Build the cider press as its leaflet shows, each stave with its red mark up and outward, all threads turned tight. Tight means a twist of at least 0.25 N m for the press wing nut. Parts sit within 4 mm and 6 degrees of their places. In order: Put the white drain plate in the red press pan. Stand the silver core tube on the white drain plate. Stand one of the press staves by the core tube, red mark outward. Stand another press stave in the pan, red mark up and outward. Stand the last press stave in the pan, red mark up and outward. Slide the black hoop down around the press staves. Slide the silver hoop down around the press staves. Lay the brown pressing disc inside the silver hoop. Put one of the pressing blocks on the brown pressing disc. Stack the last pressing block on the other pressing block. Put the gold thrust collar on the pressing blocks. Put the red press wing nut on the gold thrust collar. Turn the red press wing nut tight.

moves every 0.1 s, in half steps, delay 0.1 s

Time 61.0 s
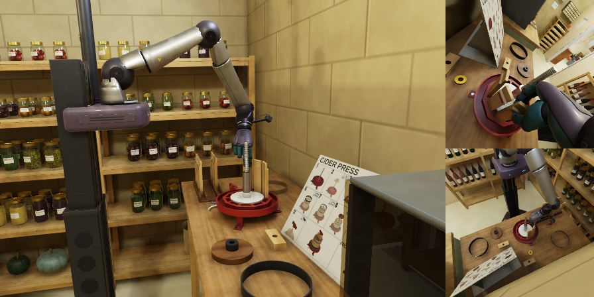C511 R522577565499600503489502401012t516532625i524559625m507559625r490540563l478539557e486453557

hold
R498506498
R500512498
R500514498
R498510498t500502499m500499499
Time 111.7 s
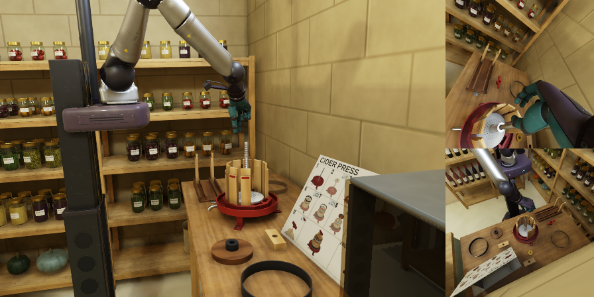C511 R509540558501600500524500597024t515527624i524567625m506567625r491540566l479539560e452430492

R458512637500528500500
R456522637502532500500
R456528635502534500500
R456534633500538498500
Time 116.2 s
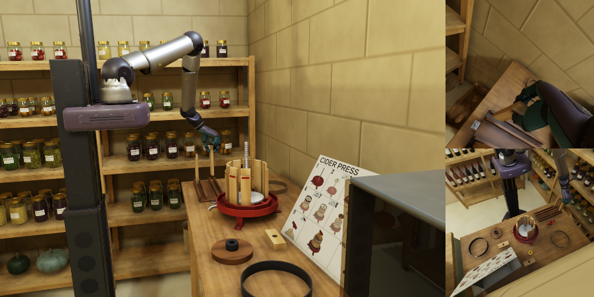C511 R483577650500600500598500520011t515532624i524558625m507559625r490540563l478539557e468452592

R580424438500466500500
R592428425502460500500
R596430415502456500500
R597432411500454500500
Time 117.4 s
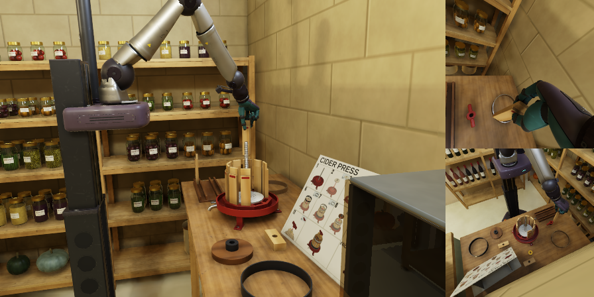C511 R528543602500600500549500587011t515532624i524558625m507559625r490540563l478539557e469425540

R544456363500444500500t501504499r500501499
R536460359500442502500
R528466357500444502500
R520472355500444502500e512528440
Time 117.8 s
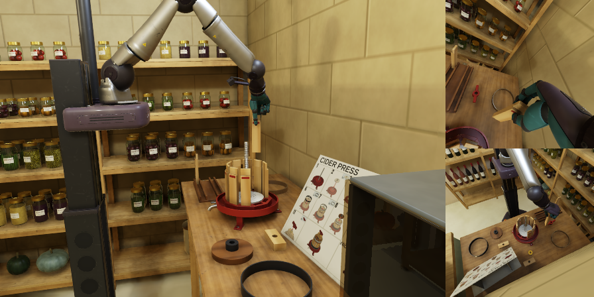C511 R535536578501600500517500599011t515532624i524558625m507559625r490541562l478539557e470427527

R508484352500444502500e514532442
R500494352500444502500e518538444
R492510354500446502500e520546445
R488526358500448500500e522552447
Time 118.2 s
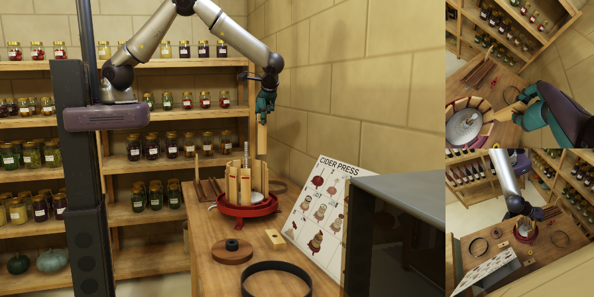C511 R536534552500600500483500599011t515532624i524558625m507559625r490541562l478539557e472433517

R482550367500452500500e525560451
R479572381500458500500
R479600405500466502500
R484618432500476502500
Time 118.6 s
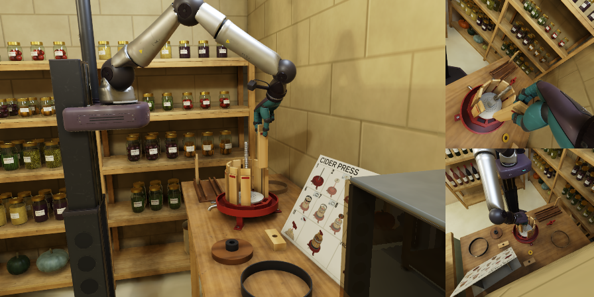C511 R533548528500600501456499590011t515532624i524558625m507559625r490541562l478539557e476444508

R487622462500486500500
R490612488
R484584516
R477556535498498500500
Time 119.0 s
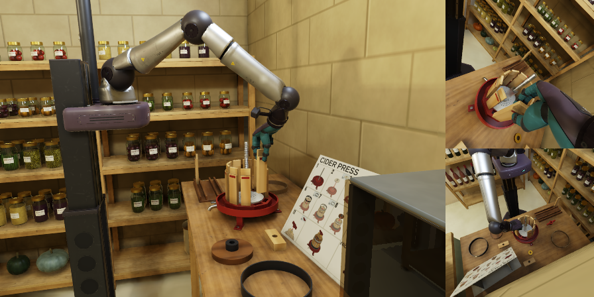C511 R531565526500600501452499588011t515532624i524558625m507559625r490541562l478539557e481457505

R477536535
R485528524
R492518510
R498508502
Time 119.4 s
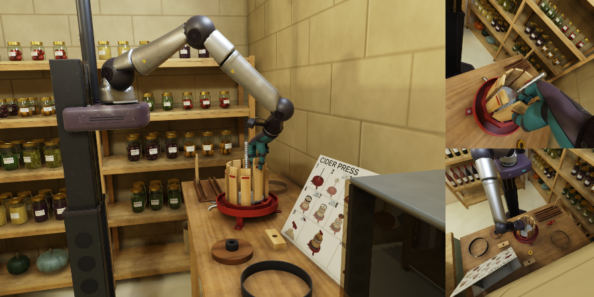C511 R529571530499600500452500587011t515532624i524558625m507559625r490541562l478539557e482459506

R498500500
hold
hold
hold
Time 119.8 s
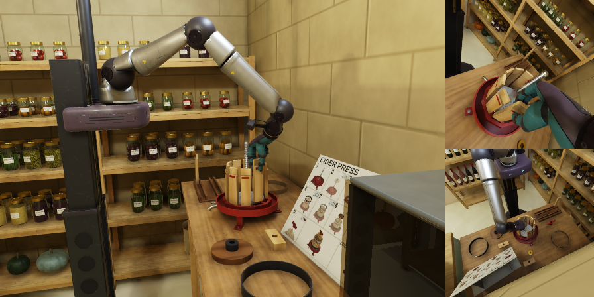C511 R529572530500600500452500588011t515532624i524558625m507559625r490541562l478539557e482459506

hold
R498498502
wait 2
R498498502500500498500
R498500502500498496500
hold
R496504502500498496500
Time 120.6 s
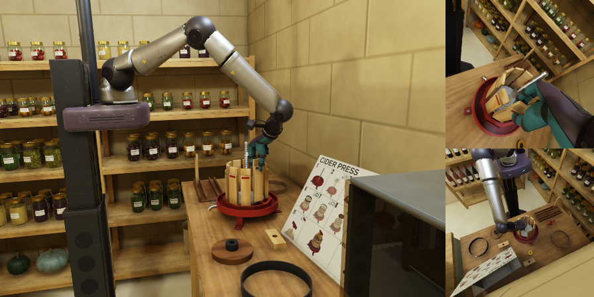C511 R529572531501600500451500587011t515532624i524558625m507559625r490541562l478539557e482459506

R496506502
R496510502
R498512500
R498514500
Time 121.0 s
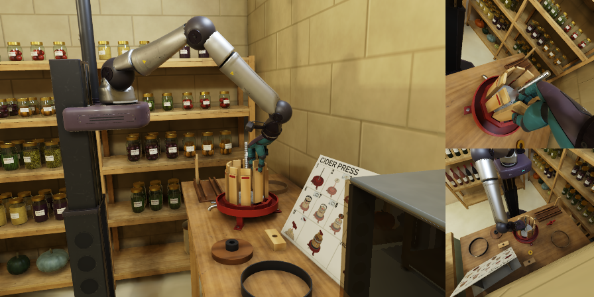C511 R529574531502600500451501587011t515532624i524558625m507559625r490541562l478539557e482459506

R498518500
R498522500
R498518500
hold
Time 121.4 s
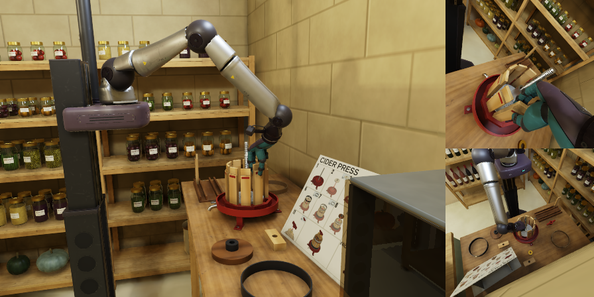C511 R529577531502600500451501587011t515532624i524558625m507559625r490541562l478539557e483462506

hold
hold
R496506500
R498514500
R498516500
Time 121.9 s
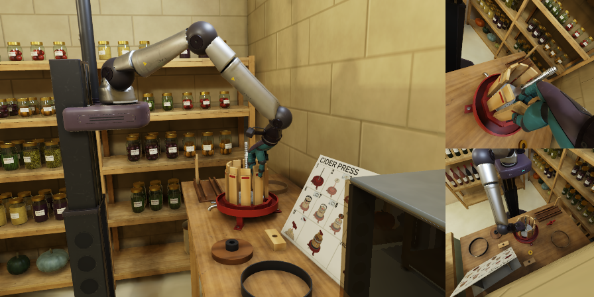C511 R529579531502600500451501587011t515532624i524558625m507559625r490541562l478539557e483463506

R498510502t501503500i499499500
Rt500501500m500499500
Rt500499500i500501500m500501500
Rt500497500i501503500m500504500
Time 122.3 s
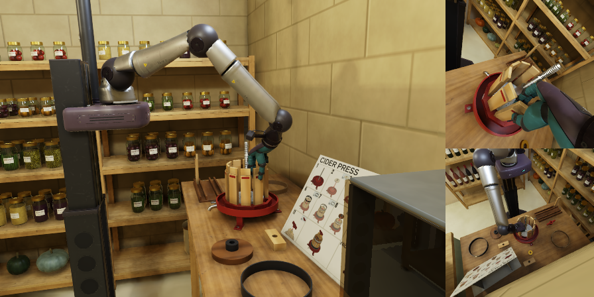C511 R529580531502600500451501587012t516532625i524559626m507559626r490541562l478539557e484464506

R498500500t500495500i501505500m500506500
Rt500495500i500507500m500507500r500500502l500500501
Rt500498500m500504500l500500502
hold
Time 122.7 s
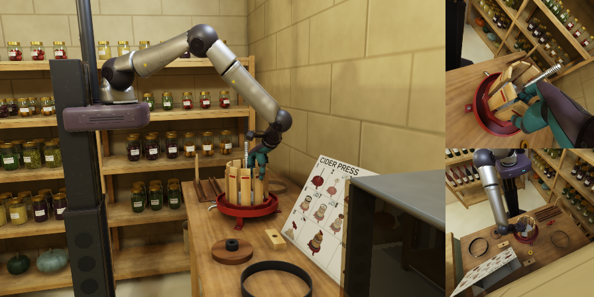C511 R529580531502600500451501587024t515527625i524566626m507566625r490541564l478539558e484465506

R498494500r500500502
R498472500l501500501
R498446500m500501500r500499501
R498420502e484442508
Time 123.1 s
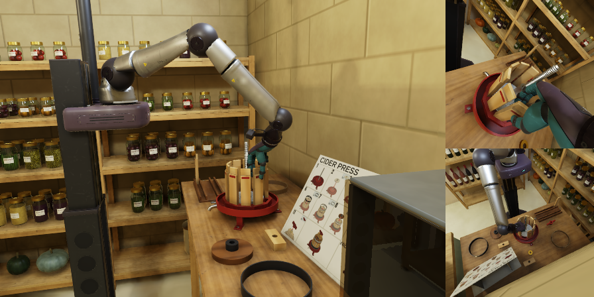C511 R529576531502600500451501587024t515527625i524567626m507566625r491541566l479539559e483462506

R496404504500502500500e478432507
R498388514500506500500e472420513
R497376528502510500500e466414517
R498378556502520500500
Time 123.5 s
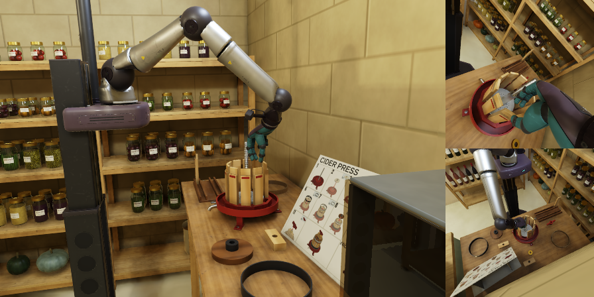C511 R529555534502600500454501589025t515527625i524567626m507567626r491540566l479539559e478448508

R496388582502528500500
R493410608500538498500
R488432624500544498500
R482456638502550496500
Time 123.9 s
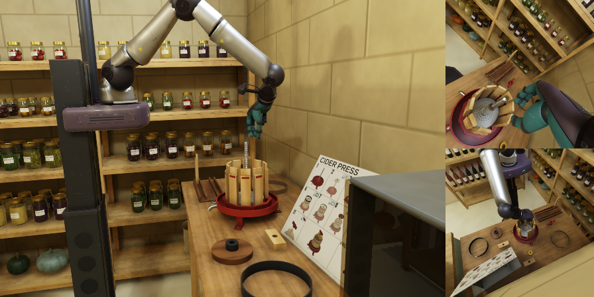C511 R528541549503600500472501596025t515527625i524567626m507567626r491540566l479539559e471433514

R476474641502554496500
R468492641502556496500
R462504641500558496500
R454514637500558496500
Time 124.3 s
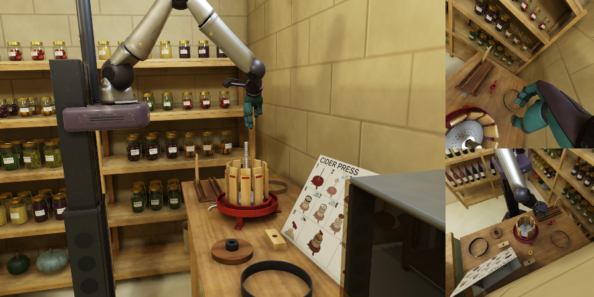C511 R524539574505600499505501600025t515527625i524567626m507567626r491540566l479539559e466424523

R446520637500558496500
R440528630500558494500
R434534626500558494500
R427540620498556494500
